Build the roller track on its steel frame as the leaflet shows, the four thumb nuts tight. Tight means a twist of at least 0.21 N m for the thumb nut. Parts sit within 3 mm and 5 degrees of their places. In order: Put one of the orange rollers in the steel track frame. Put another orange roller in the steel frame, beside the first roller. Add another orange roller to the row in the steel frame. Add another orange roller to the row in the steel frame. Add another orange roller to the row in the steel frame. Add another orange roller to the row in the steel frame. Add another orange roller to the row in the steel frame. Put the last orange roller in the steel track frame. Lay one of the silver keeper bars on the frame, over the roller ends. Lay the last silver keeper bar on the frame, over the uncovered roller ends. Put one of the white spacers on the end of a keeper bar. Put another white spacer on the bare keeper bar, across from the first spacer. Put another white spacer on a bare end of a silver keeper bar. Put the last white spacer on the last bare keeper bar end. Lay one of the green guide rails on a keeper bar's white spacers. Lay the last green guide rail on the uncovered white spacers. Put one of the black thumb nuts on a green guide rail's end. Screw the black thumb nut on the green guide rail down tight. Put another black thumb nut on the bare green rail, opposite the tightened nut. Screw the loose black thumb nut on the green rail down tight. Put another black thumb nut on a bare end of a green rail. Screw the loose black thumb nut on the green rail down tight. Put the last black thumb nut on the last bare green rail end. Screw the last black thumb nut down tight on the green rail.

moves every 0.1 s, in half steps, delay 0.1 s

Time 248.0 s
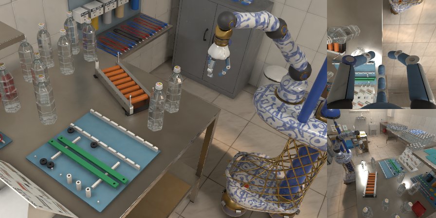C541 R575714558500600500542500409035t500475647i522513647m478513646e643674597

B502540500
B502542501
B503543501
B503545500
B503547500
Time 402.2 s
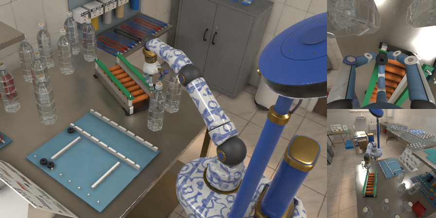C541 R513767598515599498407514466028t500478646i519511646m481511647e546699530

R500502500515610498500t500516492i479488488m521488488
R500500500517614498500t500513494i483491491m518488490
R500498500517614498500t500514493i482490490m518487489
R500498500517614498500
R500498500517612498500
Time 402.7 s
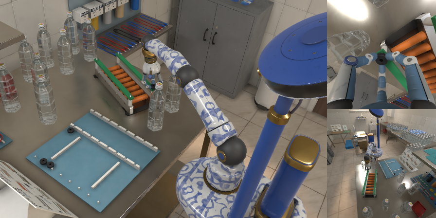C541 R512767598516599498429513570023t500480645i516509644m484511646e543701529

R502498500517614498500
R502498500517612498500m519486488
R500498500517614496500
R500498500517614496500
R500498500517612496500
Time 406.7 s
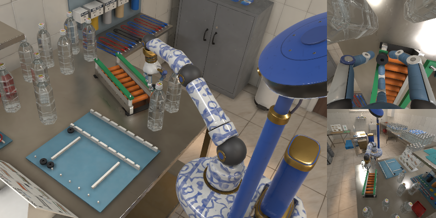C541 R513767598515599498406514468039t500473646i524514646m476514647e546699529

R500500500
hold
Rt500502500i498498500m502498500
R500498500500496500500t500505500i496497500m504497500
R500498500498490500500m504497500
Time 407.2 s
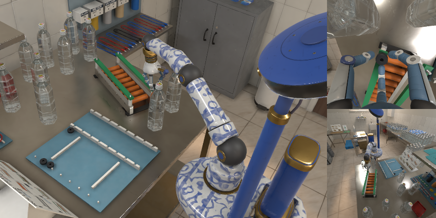C541 R513767598515599498408513463036t500474646i523513646m477513647e546699530

R500500500498486500500t500505500i496498500m504497500
R500504500500496500500t500503499i496498498m504498498
R500504498506540500500t500509496i488493494m513493494
R500502498513586499500t500509496i487493494m514492493
R500502500515610498500
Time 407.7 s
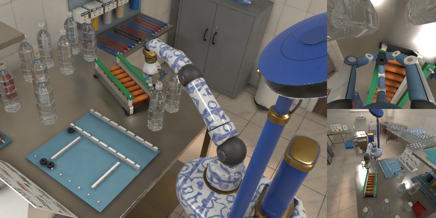C541 R513767598515599498404514477024t500480645i518509645m482510646e546699530

R500500500517616498500t500512495i484492492m516490491
R500500500517614498500t500513494i483491491m518489490
R500500500517614498500t500514493i482491490m518489489
R500500500517614498500i482492491
R500500500517614498500t500513494
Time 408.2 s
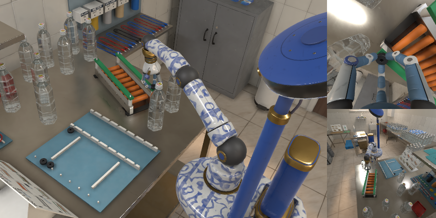C541 R513767598516599498435512575023t500481645i517509644m483510646e543701528

R500500500517614498500
R500500500519616497500i482491491m519488488
R500500500519616497500
R502500500517614496500
R501500502517614498500
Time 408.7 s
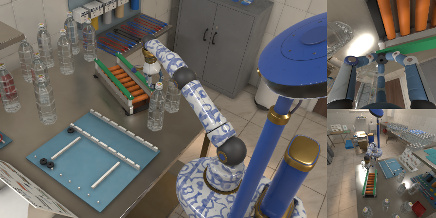C541 R513767598515599497534497594022t500482645i517510645m482509646e541701527

R501500502517614496500
R502502500517616496500
R502502500517616496500m519490489
R502500500517616498500
R501502502517606498500
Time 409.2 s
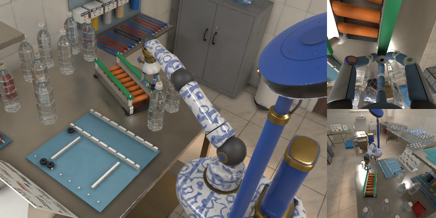C541 R512767598515599496598486515022t500482644i518510646m483509646e539703526

R502500500511568497500
R504500501505524497500
R504500501500504498500t500510496i480491489m517490490
hold
hold
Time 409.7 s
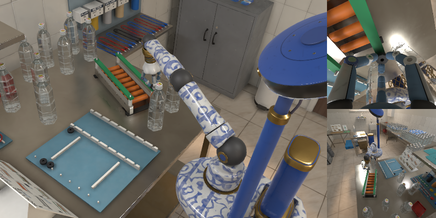C541 R512767598515599497595485474022t500482644i518510646m483509645e538703526

R504500501500504498500t500507497i485494492m513493493
R504498501502510499500t500503499i495498498m505497498
R504498501502512499500t500499500i501500500m499500500
R502500500500504498500t500499500i501501500m499500500
R502500500494460499500t500499500i501501500m499501500
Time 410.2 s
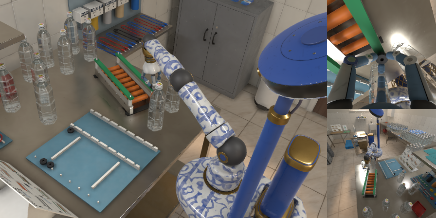C541 R512767598515599497593485467026t500480645i520510646m482510646e537703526

R502500500487410501500t500498500i502501500m499501500
R502498500483388502500t500497500i503502500m498502500
R502498500481382501500t500497500
R500500500483382502500
R500500498483382502500i501500500
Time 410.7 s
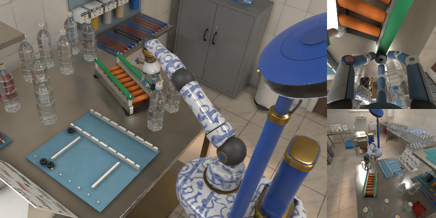C541 R513767598516599497579489560033t500476645i523512646m479512646e539702527

R500498498483382502500t500499501i501501500m498501500
R500500500481382501500t500498501m498502500
R500500500481384501500t500497501m498502500
R500500500483382502500
R500498500483384502500t500498501
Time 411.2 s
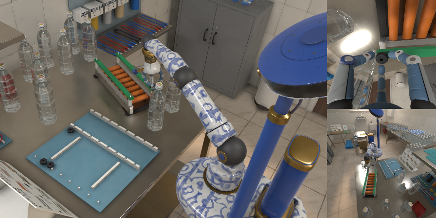C541 R513767598516599498494503600037t500474646i523513646m477513646e541701528

R500498500481382501500
R500500500481382501500
R500500498483384502500
R500500498483384502500
R500500500483384502500
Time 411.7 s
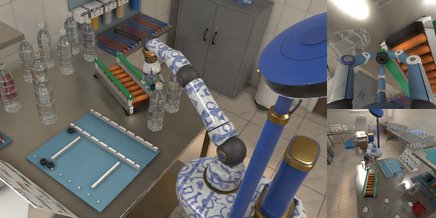C541 R513767598515599498409515539038t500472647i524513646m477514646e544700529

R501500502483384502500
R500500500483390502500
R500500498489430501500
R500500500
hold
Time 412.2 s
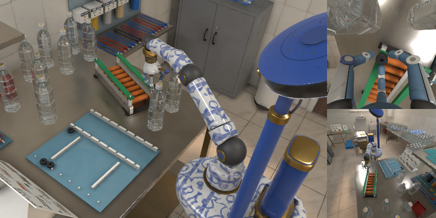C541 R513767598515599498411512456038t500472647i524513646m477514646e547699530

hold
R500498500500494500500t500503500i498499500m502499500
R500498500498488500500t500505500i496498500m503498500
R500500500498488500500t500505500i496498500m503498500
R500504500500496500500t500505500i496498500m503498500
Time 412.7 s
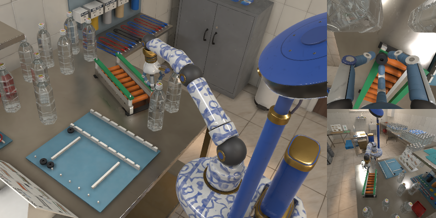C541 R513767598515599498414512450031t500477647i521512647m479512646e547700530

R500504498506540500500i497498500m503498500
R500502498513590499500t500506498i493496497m507496498e485500492
R500502500517612498500t500511495i486492493m514492494
R500500500517618498500t500513494i484492492m515490492
R500498500517618498500t500511495i486495494m511492494
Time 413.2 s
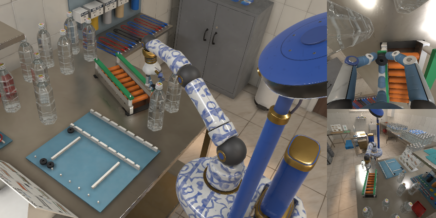C541 R513768598515599498402515512023t500480646i518508645m483511646e545699529

R500498502517618498500t500509496i488496495m510492494
R500498502517618498500t500508497i489497496m508493495
R500498500519618499500t500507497i490498496
R502498500519616497500i491498497m507493496
R502498500517618498500t500506497i491499497
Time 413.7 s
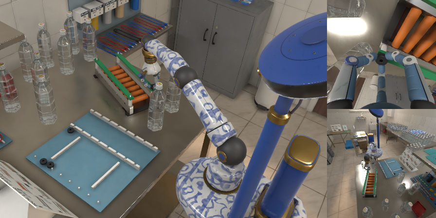C541 R512768598516599498477506597023t500481646i517509645m482511646e541701527

R501500502517618498500
R502500500517618496500
R502500500517616496500t500507497i490497496m510493494
R502498500517616498500t500508497i488496495m512492493
R504498501519616499500t500508497i487495494m513491493
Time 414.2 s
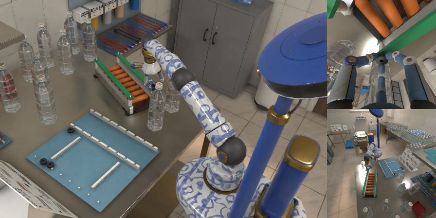C541 R512768598515599497568492573023t500481645i517509646m482511646e539703527

R504498499517616496500t500509497i486495494
R502498499517620496500t500508497
R502500499516612496500i485496493m511490493
R502500499511568499500t500507497i486497493
R502500499504526499500i487497494m509491494
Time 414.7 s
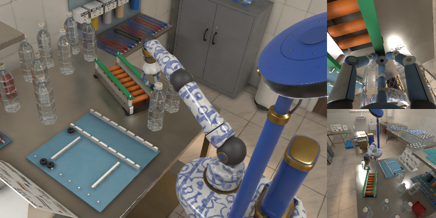C541 R512768598515599497597485479023t500482645i518509646m483511646e538704526

Rt500506498i487497494
hold
Rt500505499i490497496m508493496
R503498497500504498500t500502500i497499499m503498499
R503498497500510498500t500499500i501500500m500501500
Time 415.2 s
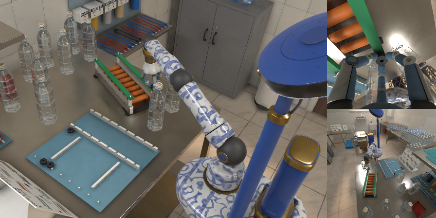C541 R512768598514599497595485473024t500481646i518509646m482511646e537703526

R502498499500512498500i501501500m499501500
R502500499500504498500t500499499i501502499m498501499
R500500498494460500500t500498500i501502500m497501500
R500498498487412501500t500496500i504503500m496502500
R502498500483392502500t500494500i504503500
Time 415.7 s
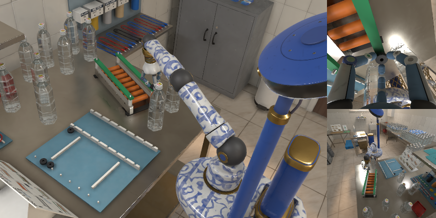C541 R513767598515599497598485487030t500478646i520511646m480512646e537703526

R500498500483386502500t500495501m497501501
R500500500483386502500t500498501
R500500498483386502500
R500498500483388502500
R500498500483386502500
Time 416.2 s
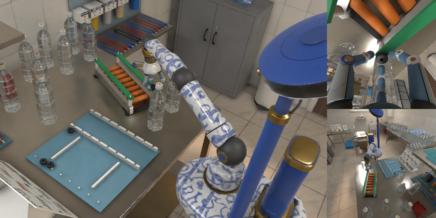C541 R513767598516599497551494586038t500473647i524514646m476513647e540702527

R500500500483384502500
R500500500485394502500
R500500500491434502500
hold
R502498500498496500500
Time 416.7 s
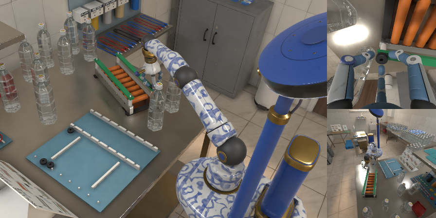C541 R513767598516599498481505598038t500473647i524514646m476513647e542701527

hold
R500500500
R500500498500502500500t500503500i498499500m503499500
R500500498502506500500t500505500i496498500m505497500
R500498500502508500500t500505500
